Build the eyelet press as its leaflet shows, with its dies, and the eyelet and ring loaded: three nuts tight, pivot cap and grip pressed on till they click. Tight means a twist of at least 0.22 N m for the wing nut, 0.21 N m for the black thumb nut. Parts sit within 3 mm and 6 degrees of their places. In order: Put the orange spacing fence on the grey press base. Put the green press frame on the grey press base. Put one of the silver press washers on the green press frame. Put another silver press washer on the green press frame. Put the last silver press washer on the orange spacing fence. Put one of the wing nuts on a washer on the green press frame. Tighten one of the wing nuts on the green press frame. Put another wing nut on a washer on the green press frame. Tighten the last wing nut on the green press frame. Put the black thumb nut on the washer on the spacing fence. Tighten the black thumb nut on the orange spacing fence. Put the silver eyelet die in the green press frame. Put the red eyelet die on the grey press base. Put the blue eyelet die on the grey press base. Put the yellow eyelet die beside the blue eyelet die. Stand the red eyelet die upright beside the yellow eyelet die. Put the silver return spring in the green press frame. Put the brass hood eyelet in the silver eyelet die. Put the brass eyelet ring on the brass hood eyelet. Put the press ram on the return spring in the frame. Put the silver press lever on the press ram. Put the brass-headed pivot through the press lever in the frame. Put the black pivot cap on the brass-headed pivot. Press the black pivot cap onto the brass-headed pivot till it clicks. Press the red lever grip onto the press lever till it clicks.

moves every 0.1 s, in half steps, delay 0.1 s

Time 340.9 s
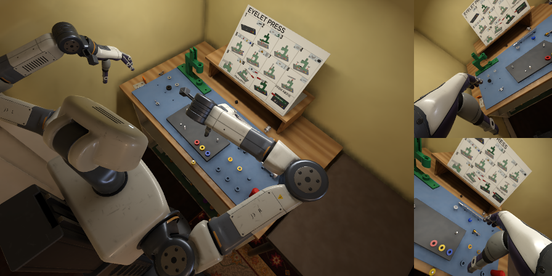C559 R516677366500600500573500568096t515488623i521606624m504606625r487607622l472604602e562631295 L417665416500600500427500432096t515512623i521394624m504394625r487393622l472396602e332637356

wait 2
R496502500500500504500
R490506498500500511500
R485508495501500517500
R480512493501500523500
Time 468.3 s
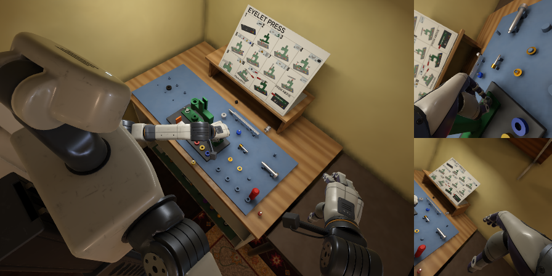C559 R577642289516594531543466584096t515488623i521606624m504606625r487607622l472604602e534643186 L521727382493596528409506460004t515468624i516441626m507456565r490457557l479458552e421699368

Lt500511500i499486499m500499504r500502504l500502503
Lt500508500i500490500m500500504r500500504l500501502
Lt500503500i500496500m499500506r500502505l501502503
Lm499501505r500501505l501502503
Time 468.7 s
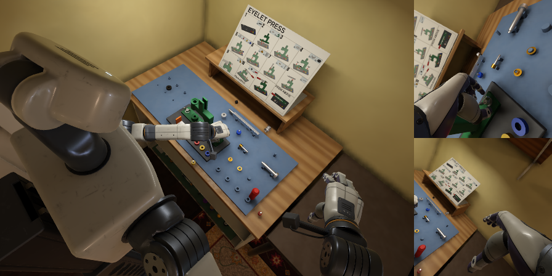C559 R577642289516594531543466584096t515488623i521606624m504606625r487607622l472604602e534643186 L521727382493596528409505460022t515479624i515427625m507455568r490458561l478460554e421699368

Li500501500m500501504
L501498497498490496500m500500502l500500502
L502494495494474492500r500500501e511506480
L503492492490458487500m500500501e519502488
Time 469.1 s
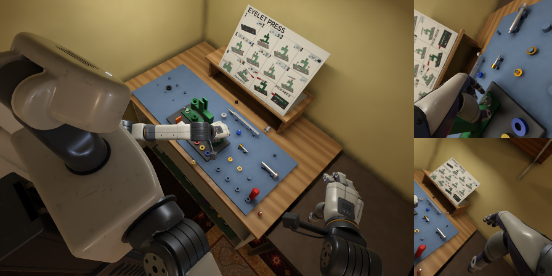C559 R577642289516594531543466584096t515488623i521606624m504606625r487607622l472604602e534643186 L521727382493596528409506459023t515479624i515427625m506457573r490460565l479462557e422699368

L504496494488446483500m500500501l500499501e525496498
L505500496490438481500e525502483
L505504496491436478500
L505504491494436476500
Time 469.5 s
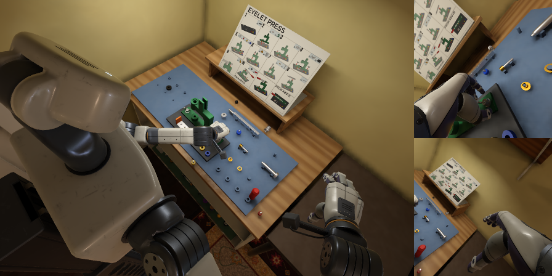C559 R577642289516594531543466584096t515488623i521606624m504606625r487607622l472604602e534643186 L522726380496598519430511430023t515479624i515427625m506457574r490460566l478461559e426700365

L504506490499436477500
L502506484500450480500e523508447
L500504474500472489500e512504467
L493502468
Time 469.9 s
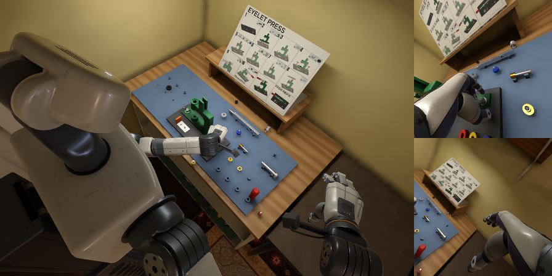C559 R577642289516594531543466584096t515488623i521606624m504606625r487607622l472604602e534643186 L523727378505599516466517407023t515479624i515427625m506457574r490460566l478461559e431702353

L484500468
L475500476
L470500487
L465502500
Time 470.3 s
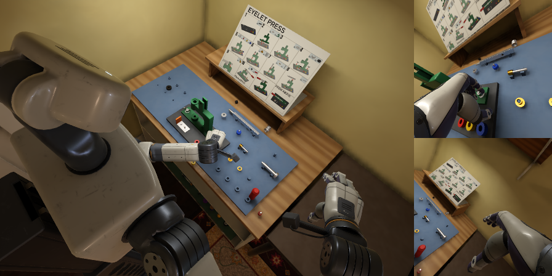C559 R577642289516594531543466584096t515488623i521606624m504606625r487607622l472604602e534643186 L521727373506598517470517406024t515479624i515425626m506457574r490460566l478461559e429703350

L466500512i500504499
L473500524
L484500535i499501500
L499502538i498498500
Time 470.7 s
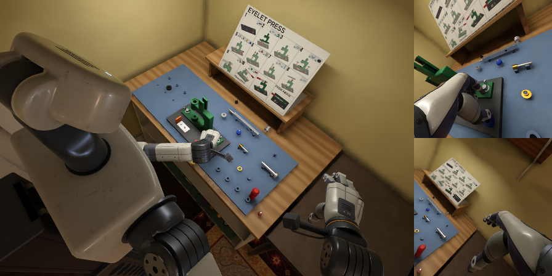C559 R577642289516594531543466584096t515488623i521606624m504606625r487607622l472604602e534643186 L515727374506598516470517406021t515479624i516430625m506457574r490460566l478461559e423704350

L511502537i498497501
L523502527i498495501
L533500516i499494501
L536500502e533494506
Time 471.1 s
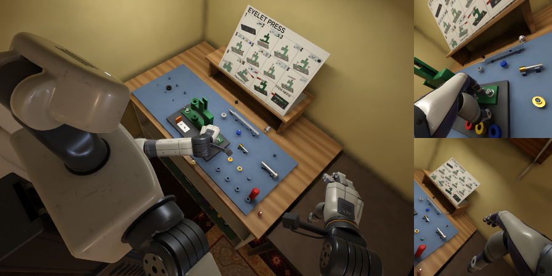C559 R577642289516594531543466584096t515488623i521606624m504606625r487607622l472604602e534643186 L516727380505598517470517406021t515479624i514430625m506457574r490460566l478461559e424703353

L535500490i500495500
L525500476
L516500467i501499500
L502500464i501502500
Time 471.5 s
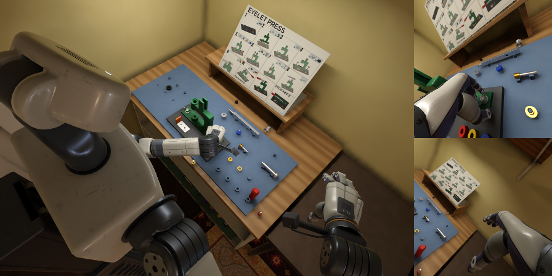C559 R577642289516594531543466584096t515488623i521606624m504606625r487607622l472604602e534643186 L522727379505598517470517406025t515479624i514423625m506457574r490460566l478461559e430702353

L488500466i502504500
L476500473i501506500
L467500484i501508500
L464502498i500509499
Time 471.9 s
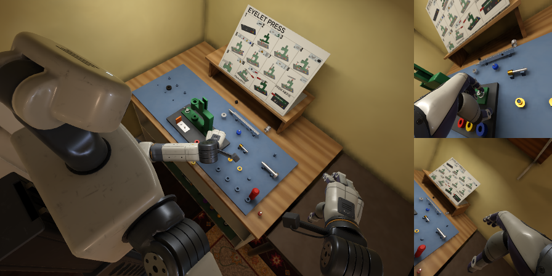C559 R577642289516594531543466584096t515488623i521606624m504606625r487607622l472604602e534643186 L521727373506598517470517406026t515479624i515421626m506457574r490460566l478461559e429703350

L466502512i500508499
L473502524i500505499
L482502534i499502500
L496502536i499499500e495496524
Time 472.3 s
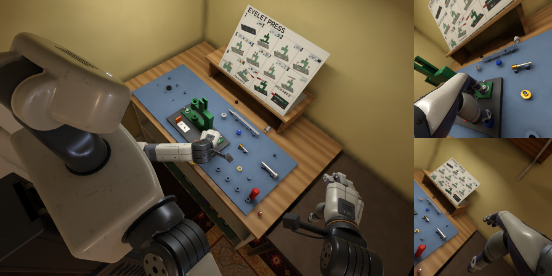C559 R577642289516594531543466584096t515488623i521606624m504606625r487607622l472604602e534643186 L516727373506598516469517406021t515480624i516430625m506457574r490460566l478461559e424704350

L509502535
L521502530i499494501
L529502518i498492501
L528502510i498491501
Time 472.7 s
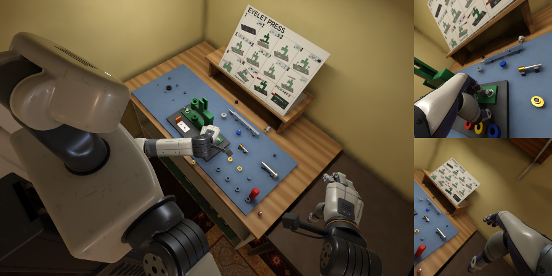C559 R577642289516594531543465584096t515488623i521606624m504606625r487607622l472604602e534643186 L516727379506598517470517406019t515479624i516435624m506457574r490460566l478461559e424703354

L519502503i499493501
Li500495500
hold
L502498499i501499500
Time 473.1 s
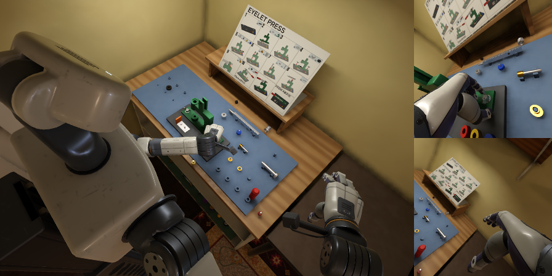C559 R577642289516594531543466584096t515488623i521606624m504606625r487607622l472604602e534643186 L520728381505598516470517406023t515479624i514426626m506456574r490460566l478461559e428702354

L504500498
L511500491i501501500
L520500481i501502500
L518500471i501503500
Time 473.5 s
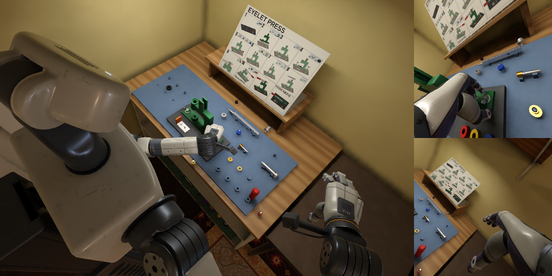C559 R577642289516594531543466584096t515488623i521606624m504606625r487607622l472604602e534643186 L520728380505598517470517406025t515479624i514423625m506456574r490460566l478461559e428702354

L509500466i501504500
L494500466i501505500
L481500471i501507500
L470502480
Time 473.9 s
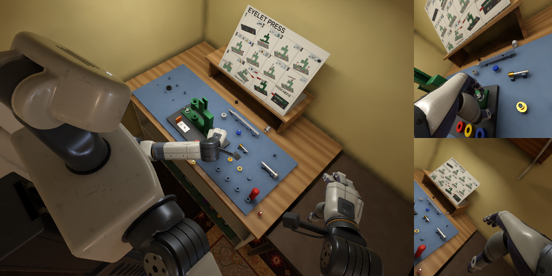C559 R577642289516594531543466584096t515488623i521606624m504606625r487607622l472604602e534643186 L523728375505598517470518406025t515479624i515423626m506456574r490460566l478461559e431703350

L466502491i501508499
L463502505i500507499e468504511
L468502518
L478502531
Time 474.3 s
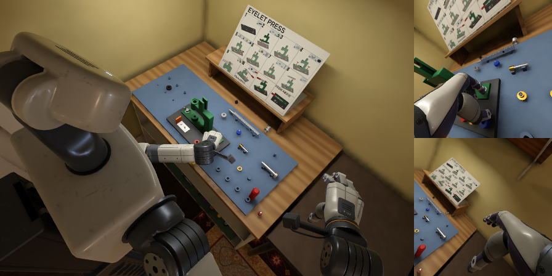C559 R577642289516594531543466584096t515488623i521606624m504606625r487607622l472604602e534643186 L518728372506598517469517406022t515480624i516428626m506456574r490460566l478461559e425704350

L491502534
L504502535i498497500
L518502532i498495500
L527502523i498493500
